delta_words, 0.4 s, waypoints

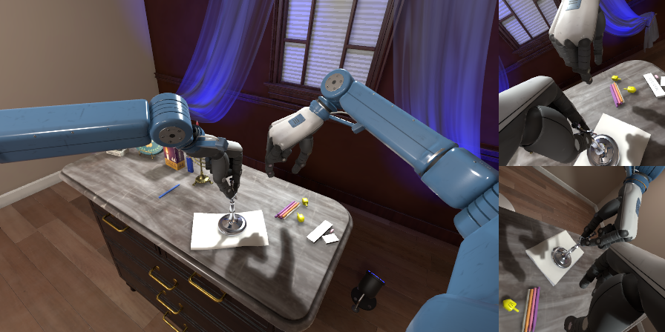R 118 424 640, -6 98 17, -95 0 -31, 37, tips 21 26 177, 22 107 178, 9 62 106, -14 57 94, -30 55 85. L -36 435 546, 15 99 -8, -48 0 -88, 0, tips 21 -57 175, 24 -72 177, 9 -65 89, -14 -60 80, -31 -60 72. Camera 567, 2 54 84, 100 -3 0

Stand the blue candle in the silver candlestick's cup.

R right 0 open 1t500500500i500499500m500500500r499500500l500500500 L right 0 open 15t500518501i497479502m500503512r500502508l500502505
